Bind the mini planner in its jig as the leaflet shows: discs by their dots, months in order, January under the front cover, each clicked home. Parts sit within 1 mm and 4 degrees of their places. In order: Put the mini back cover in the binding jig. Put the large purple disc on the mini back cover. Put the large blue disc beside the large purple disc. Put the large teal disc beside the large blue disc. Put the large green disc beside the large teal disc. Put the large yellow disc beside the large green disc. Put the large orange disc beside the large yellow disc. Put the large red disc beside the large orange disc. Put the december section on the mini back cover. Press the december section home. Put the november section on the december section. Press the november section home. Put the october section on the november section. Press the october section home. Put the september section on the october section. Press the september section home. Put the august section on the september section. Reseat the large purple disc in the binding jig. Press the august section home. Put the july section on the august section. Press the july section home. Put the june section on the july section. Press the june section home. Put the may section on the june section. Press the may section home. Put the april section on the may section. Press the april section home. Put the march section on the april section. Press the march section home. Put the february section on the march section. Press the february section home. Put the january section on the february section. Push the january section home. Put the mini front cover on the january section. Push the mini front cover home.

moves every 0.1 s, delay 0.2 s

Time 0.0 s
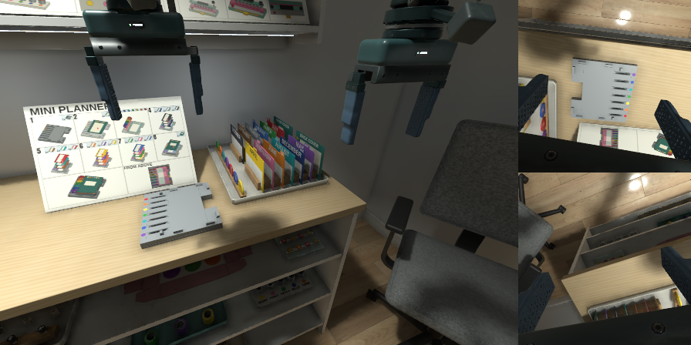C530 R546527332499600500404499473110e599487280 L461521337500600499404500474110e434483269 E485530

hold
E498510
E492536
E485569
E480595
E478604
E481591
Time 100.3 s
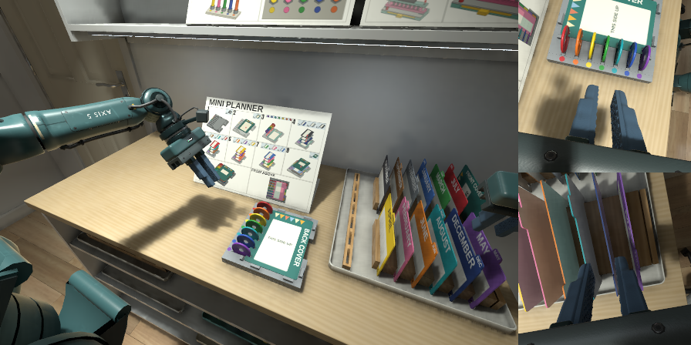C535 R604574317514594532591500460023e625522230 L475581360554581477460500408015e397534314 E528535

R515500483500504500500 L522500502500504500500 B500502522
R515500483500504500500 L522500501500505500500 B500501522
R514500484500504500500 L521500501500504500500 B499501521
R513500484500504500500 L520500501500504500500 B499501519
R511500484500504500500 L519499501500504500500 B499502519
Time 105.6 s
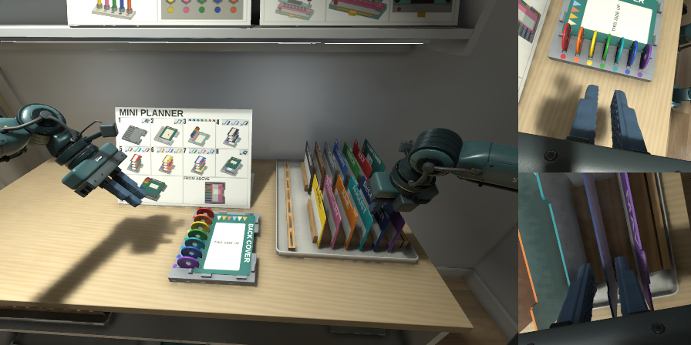C535 R572593348502594534600501494023e624533277 L434581343559581498496500400015e379532272 E494535

hold
hold
hold
R499500500500500501500
hold
hold
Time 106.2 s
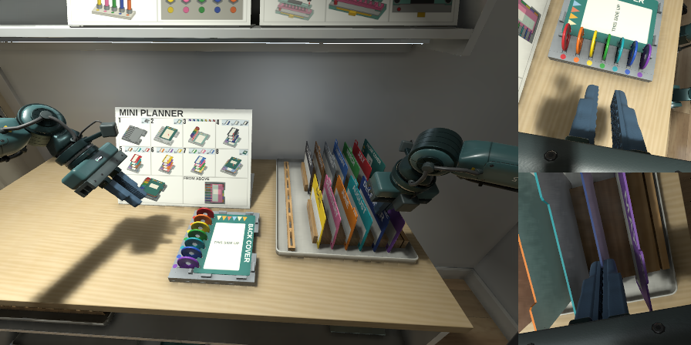C535 R572592348502594534600500493001e624533277 L434581343559581498496500400015e379532272 E494535

R499491500
R498479500
R497466499500500500500
R494456497500500499500e497485502
R490449495500500497500e494480506
R487446492500500495500e491478509
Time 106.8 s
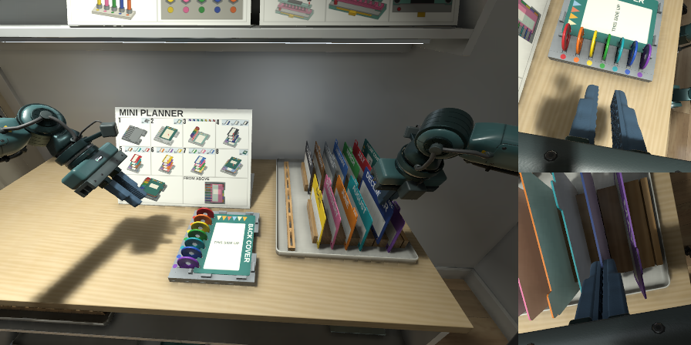C535 R571579348503594534600499493001e624529277 L434581343559581498496500400015e379532272 E494535

R481447490
R475453489500500500500
R467472490501500508500
R460493491501500516500
R455511492501500521500
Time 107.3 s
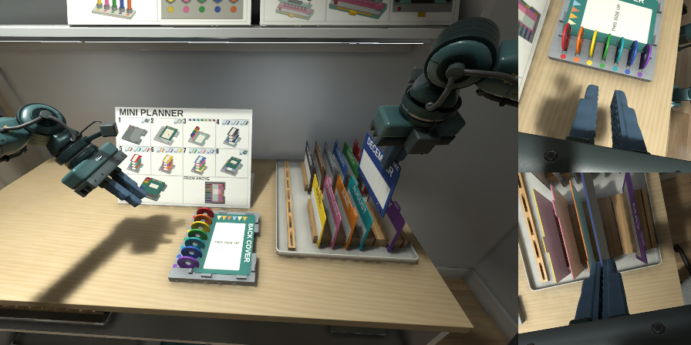C535 R559554342502594535600500494001e619519283 L434581343559581498496500400015e379532272 E494535

R452520492501500524500
R450524492502500526500e505514498
R450525493502500526500e505516499
R450526493502499526500e502517502
R449527493502499526500
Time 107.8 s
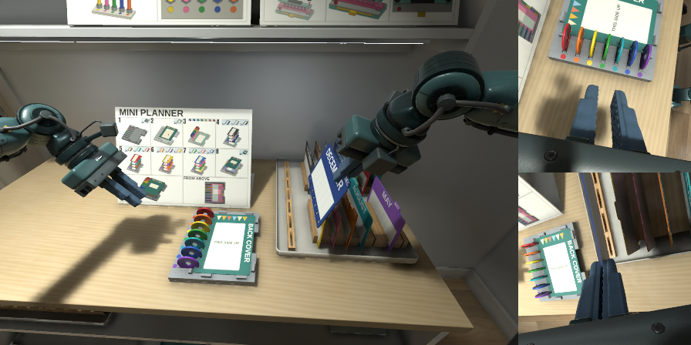C535 R533564338463585537590542494001e619526284 L434581343559581498496500400015e379532272 E494535

R448527492502500526500
R449528492502500526500
R449527492502499526500
R451526492502499525500
R456526492502499523500e484553511
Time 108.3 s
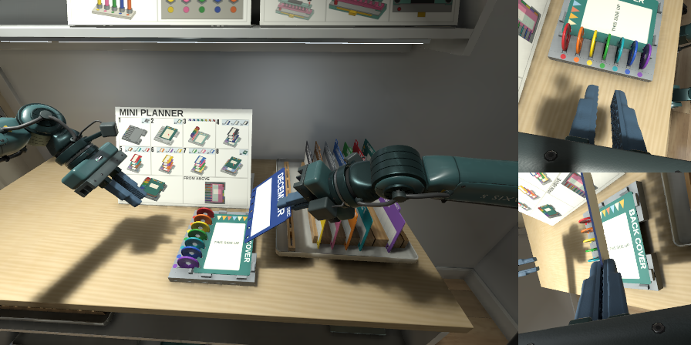C535 R505578334428558539561579496001e616539290 L434581343559581498496500400015e379532272 E494535

R463526493502499520500e483559503
R471525495501499517500
R481523497501500514500
R491518499501501510500
R497510500e496525487
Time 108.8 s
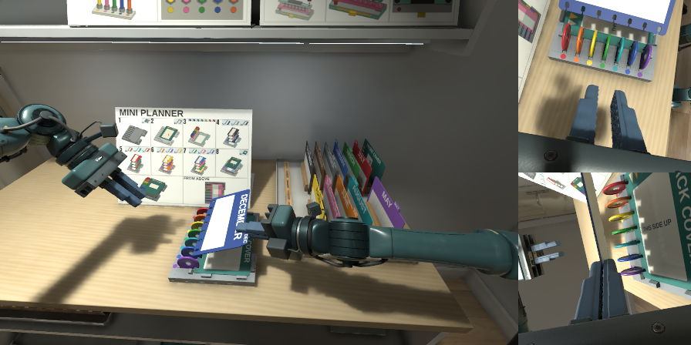C535 R487591331412529539530595498001e607568290 L434581343559581498496500400015e379532272 E494535

R499504500501500502500
hold
R500500500500500500500
hold
hold
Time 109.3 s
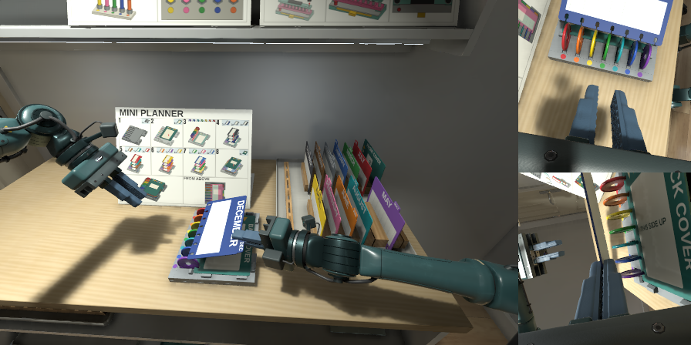C535 R486594331411524539526597499001e606575287 L434581343559581498496500400015e379532272 E494535

R502503500
R503505500
R504506500499499500500
R503507501
R502510501e499508495
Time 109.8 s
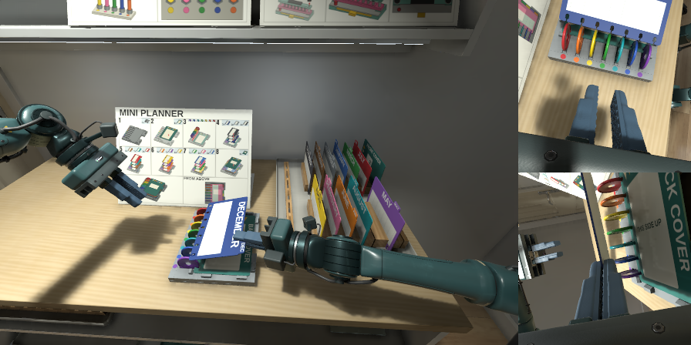C535 R487596331411525539526597498001e607575286 L434581343559581498496500400015e379532272 E494535

R500513499
R500515499
R499516500
R499514500e496511493
R500511500
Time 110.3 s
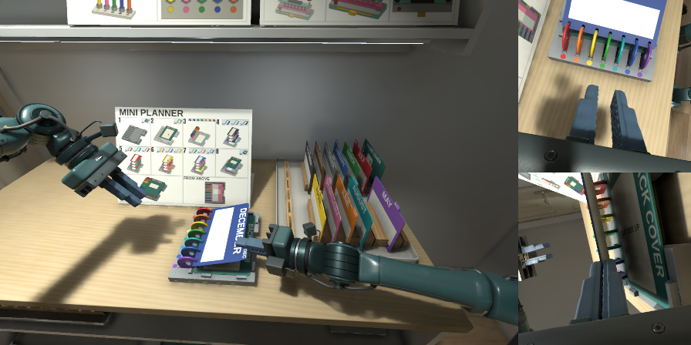C535 R488603331411525539526597498001e606580284 L434581343559581498496500400015e379532272 E494535

hold
R500502500500500500522
R500502499
hold
hold
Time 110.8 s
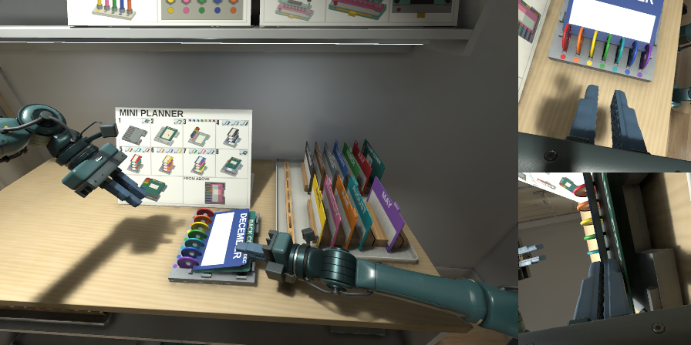C535 R488606331411524539525597498012e605582281 L434581343559581498496500400015e379532272 E494535

hold
hold
R500500500500500499500
R500501501500500493500
R499502501499500486500e497492512
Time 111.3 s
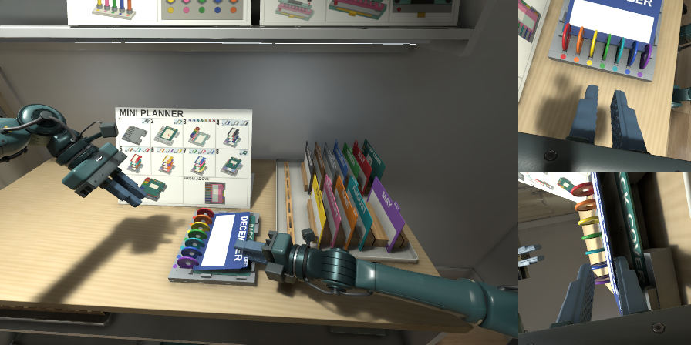C535 R488606331411525539526596498023e605582282 L434581343559581498496500400015e379532272 E494535

R499503501499500478500e491492517
R499504500499500473500
R503503499499500478500
R506502499499500486500
R510501500499500493500
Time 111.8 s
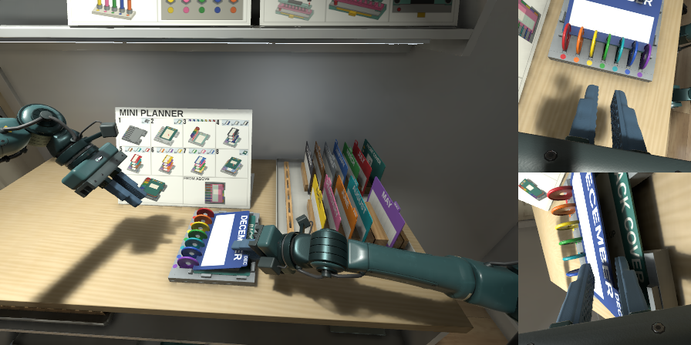C535 R488608331426556538559580497023e601577291 L434581343559581498496500400015e379532272 E494535

R511500500
R511499499
R508495500
R503488501499499498500
R499483504497498495500
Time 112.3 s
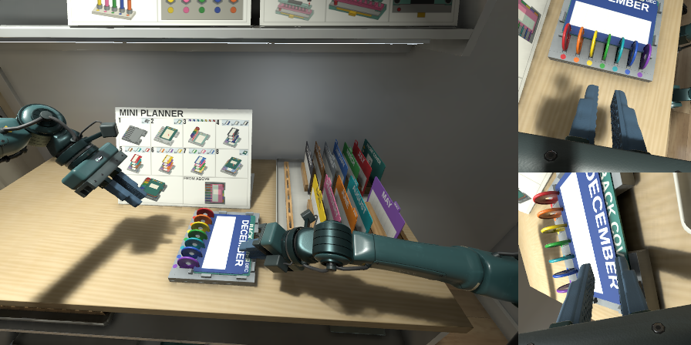C535 R493607331430561537564577496023e604574291 L434581343559581498496500400015e379532272 E494535

R495488510493495490500
R494497515488492484500e475472533
R492500518485489480500
R492500517485489479477
R494499512487491483500
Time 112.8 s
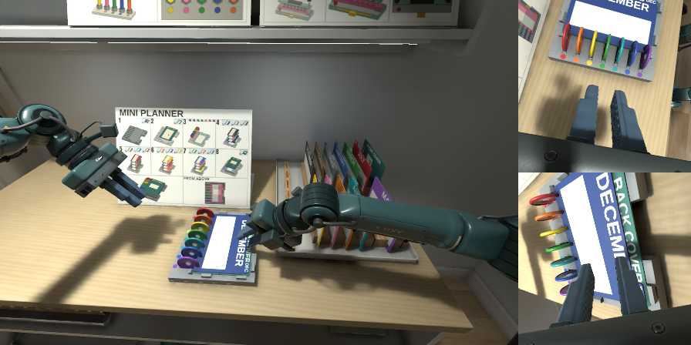C535 R490602337443580518580559493023e593562304 L434581343559581498496500400015e379532272 E494535

R496499508491494488500
R499500504496497494500
hold
R500500501
hold
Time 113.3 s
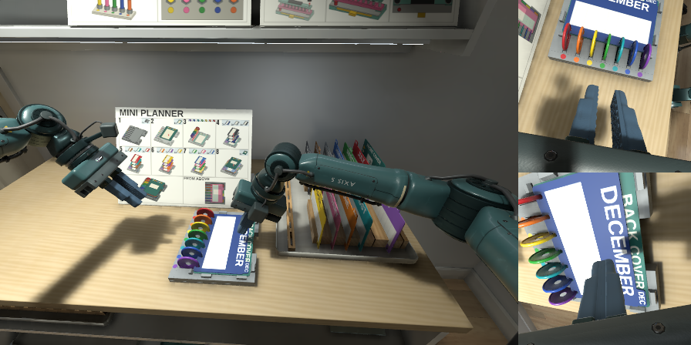C535 R488602341458591501591542495000e581556312 L434581343559581498496500400015e379532272 E494535

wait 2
R494502500
R485505501
R472509501
R464512501
R467515501
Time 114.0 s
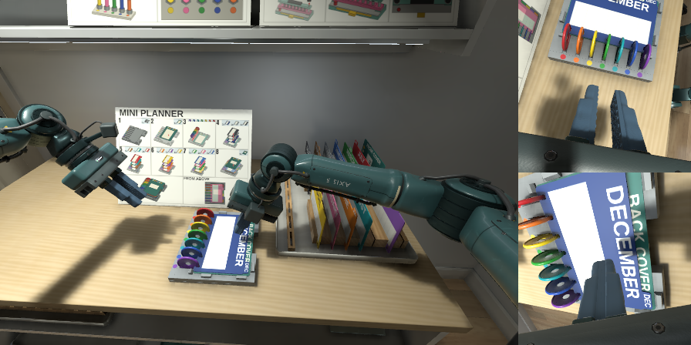C535 R484604342458591502591542495000e574558313 L434581343559581498496500400015e379532272 E494535

R476517501
R487516501
R496512501
R500506500
R500506500
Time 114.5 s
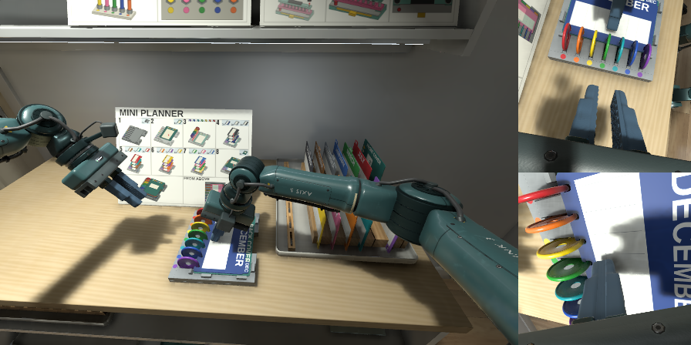C535 R471611342458591501591542495000e564561314 L434581343559581498496500400015e379532272 E494535

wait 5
L499501501
hold
hold
L500500501
hold
